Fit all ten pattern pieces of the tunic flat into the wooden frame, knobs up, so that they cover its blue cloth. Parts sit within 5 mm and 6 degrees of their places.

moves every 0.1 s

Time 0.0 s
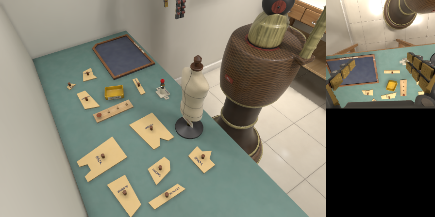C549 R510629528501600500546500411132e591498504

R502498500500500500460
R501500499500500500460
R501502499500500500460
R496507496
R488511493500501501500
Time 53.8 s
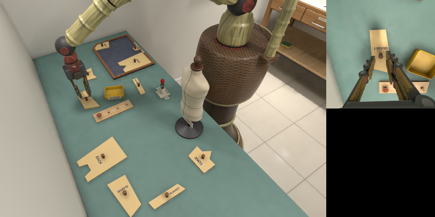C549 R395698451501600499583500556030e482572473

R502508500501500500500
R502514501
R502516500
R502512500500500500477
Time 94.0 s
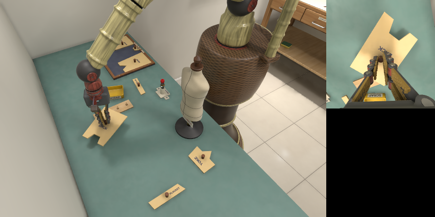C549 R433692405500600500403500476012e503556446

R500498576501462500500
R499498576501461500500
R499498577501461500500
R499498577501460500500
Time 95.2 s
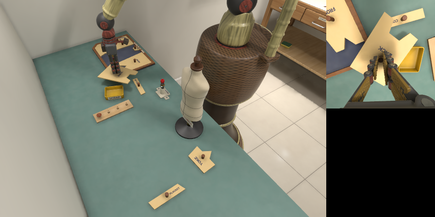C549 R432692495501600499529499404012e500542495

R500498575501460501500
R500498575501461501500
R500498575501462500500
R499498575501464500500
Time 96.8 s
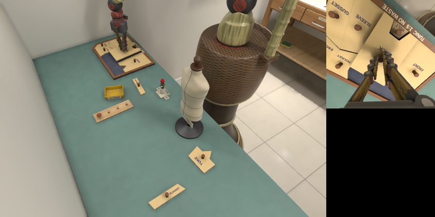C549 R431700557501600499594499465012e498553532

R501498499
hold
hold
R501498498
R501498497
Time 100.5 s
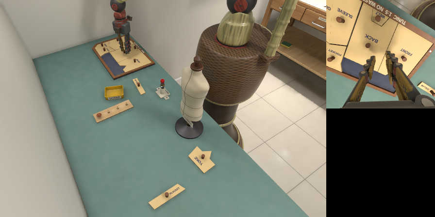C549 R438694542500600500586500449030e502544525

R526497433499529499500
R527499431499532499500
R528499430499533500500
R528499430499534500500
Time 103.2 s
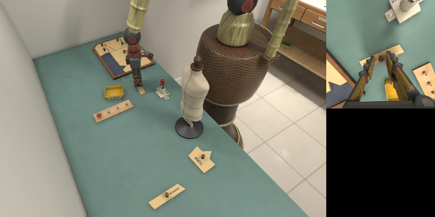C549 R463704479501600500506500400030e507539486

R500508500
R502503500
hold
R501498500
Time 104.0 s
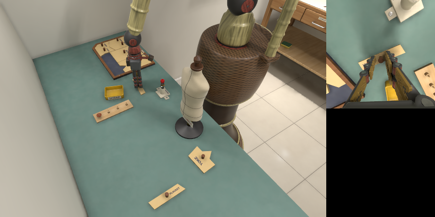C549 R463705479501600500506500400024e506541486

hold
hold
hold
hold
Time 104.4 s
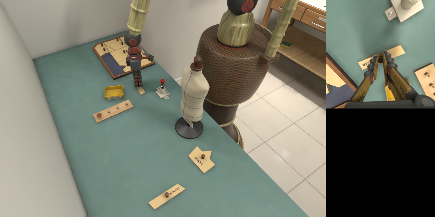C549 R463705479501600500506500400012e506541486

R501493500
R500486501
R496476507
R491471514500499499500
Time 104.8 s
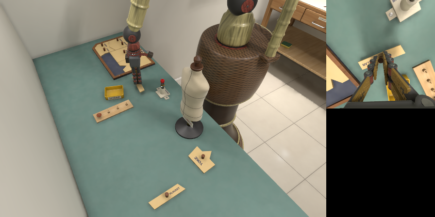C549 R462699480500600500506500400012e508537487

R480471527
R471476538500498499500
R462485549500498500500
R458493555500497500500
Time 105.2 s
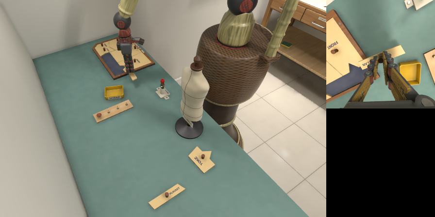C549 R449692496502600499509499400012e508534496

R456498558501497501500
R456498558501496501500
R456497557501496501500
R457497556501496501500
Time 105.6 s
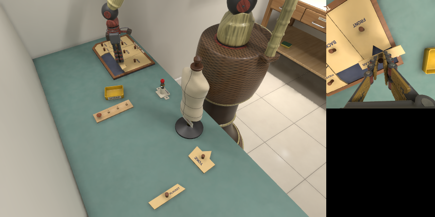C549 R431692519502600499514498401012e500542509

R457498555501497501500
R460499553501497501500
R466500544
R475503534
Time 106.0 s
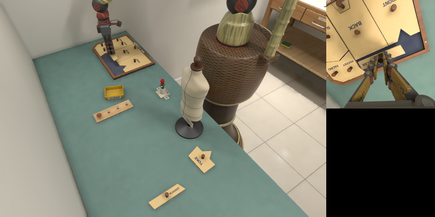C549 R417692537502600499517498402012e493553520

R485510519
R493516509501499501500
R498517502
R500513500
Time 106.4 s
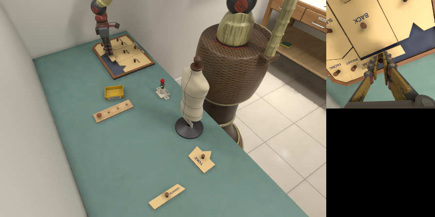C549 R412699543501600500518499402012e490560523

R502507499
R502502499
hold
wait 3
R501497499
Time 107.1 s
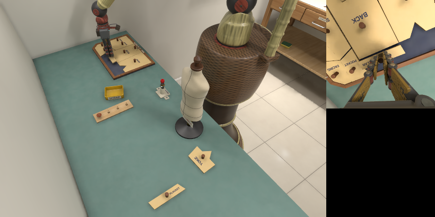C549 R412700543501600500518500402012e489562524

hold
hold
hold
R502499500
R502501500500499501500
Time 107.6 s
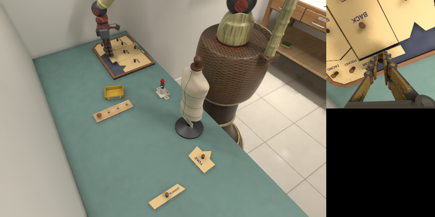C549 R412700543501600500518500402012e489562523

R502503500
R502505500500499500500
R502505499
R502504499
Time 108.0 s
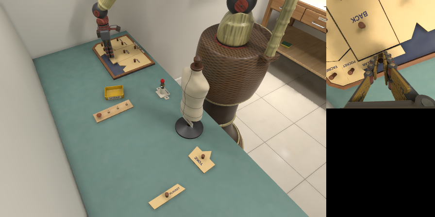C549 R413703543501600500519499402012e489563524

R501502499
R502500500
R503499501
R504498502
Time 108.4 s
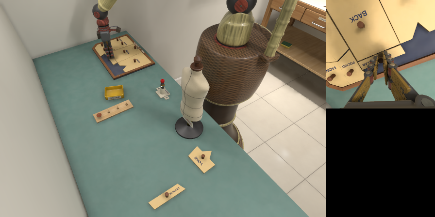C549 R413704543501600500519499402012e489564524

hold
Re496501500
R502498500
hold
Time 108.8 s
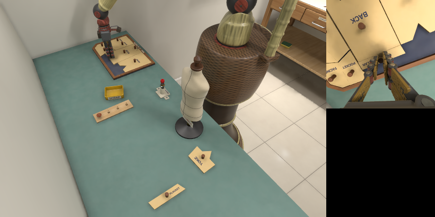C549 R413704543501600500519499402012e489563524

hold
hold
R502499500500500500512
R502500500
hold
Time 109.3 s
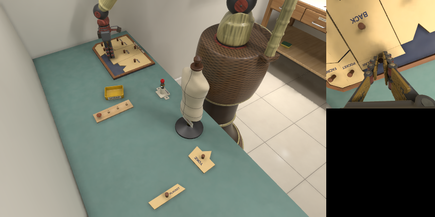C549 R413704543501600499519499402012e489563524

hold
hold
hold
hold
hold
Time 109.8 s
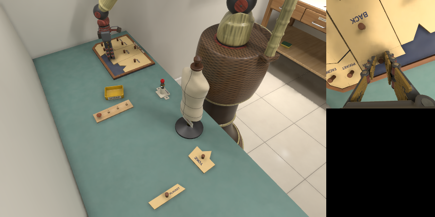C549 R413704543501600500519499402024e489564524

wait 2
R501497500
R501491499
R501484497
R498478487
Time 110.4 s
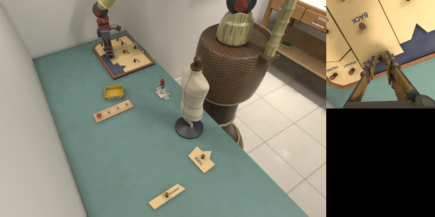C549 R413701543501600500519499402024e489562524

R496476475500500500506
R490480453
R487486435
R485494421
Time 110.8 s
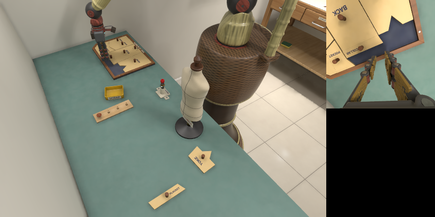C549 R409695523501600500519500402024e489557514

R486496416
R490498416
R493498418499501501500
R497498421
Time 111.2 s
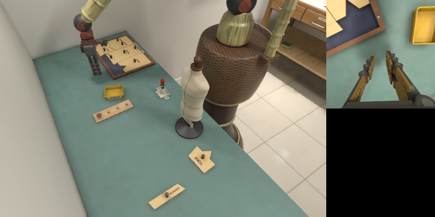C549 R404694490501600500519500402030e487559496

R500498422499501500500
R503498425499501500500
R506498427
R511498430499501501500
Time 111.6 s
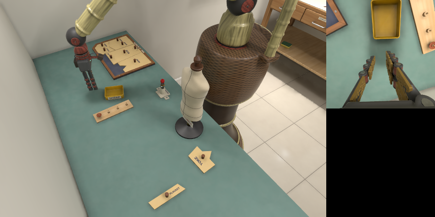C549 R405695460501600500518500402030e487561480

R514497433499502501500
R517498436
R520498438499502500500
R524498440
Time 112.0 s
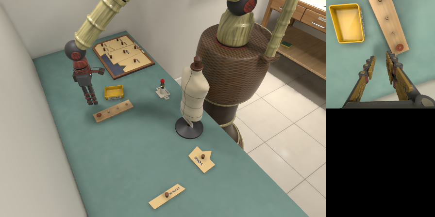C549 R412694434500600500515500401030e491562466

R527498443500502500500
R531498446
R534498449499502500500
R538498452
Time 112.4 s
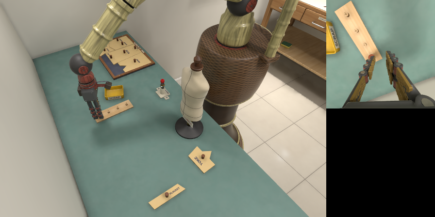C549 R424694413500600501512501401030e497560453

R541499454499502499500
R544498456
R547498459499502499500
R551498462499502500500
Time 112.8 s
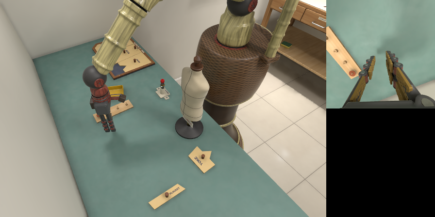C549 R441694395500600500510500401030e505556443

R555498465
R559498467500501499500
R561498469500501499500
R565499472
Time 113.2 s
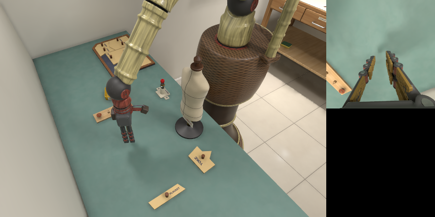C549 R465694381500600501508501400030e517551435

R568499474499501500500
R572498477
R575498479499501499500
R579498482
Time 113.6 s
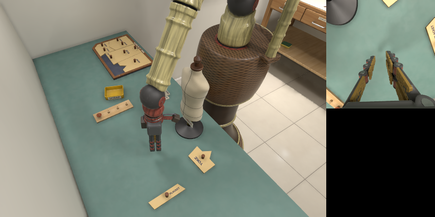C549 R494694372499600500507500400030e532545428

R582498484500501499500
R585498486
R584498489
R574499493
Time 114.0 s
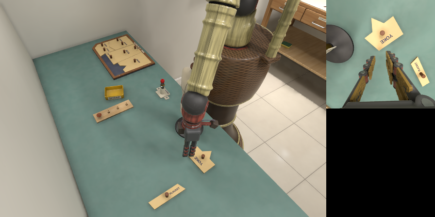C549 R527694366499600500507501400030e550539423

R559499496
R537502498
R519505500
R506508500
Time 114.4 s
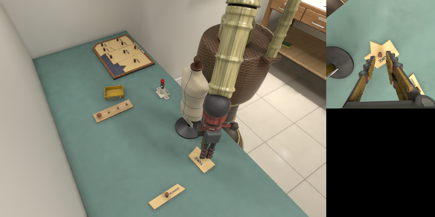C549 R541696365499600500507500400030e559539421

R501509501
R500506501
hold
hold
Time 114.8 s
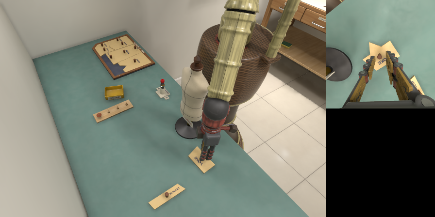C549 R541699365500600500507500400030e559541419

hold
hold
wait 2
R500498503
hold
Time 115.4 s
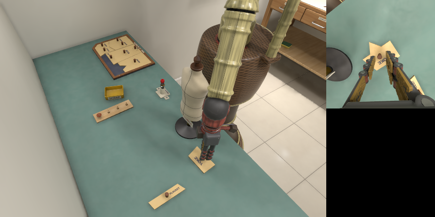C549 R540699365500600500507500400030e559540419

hold
hold
R500506502
R500512503
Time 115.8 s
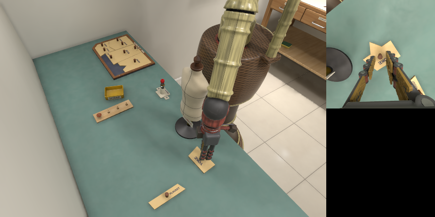C549 R540700365500600500507500400030e559541419

R500516503500500499500
R500513501499500499477
R500508502
R501502502
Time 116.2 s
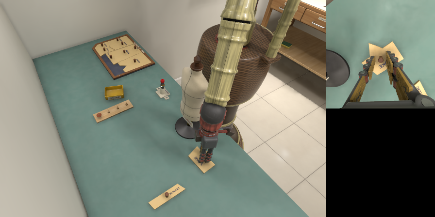C549 R540705366501600500507500400030e557545417

R501499501
hold
hold
hold
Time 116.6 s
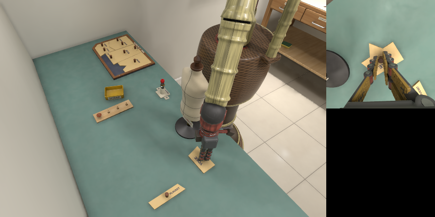C549 R540706366501600500507500400012e557545417

hold
R500492502
R498485502
R491475502
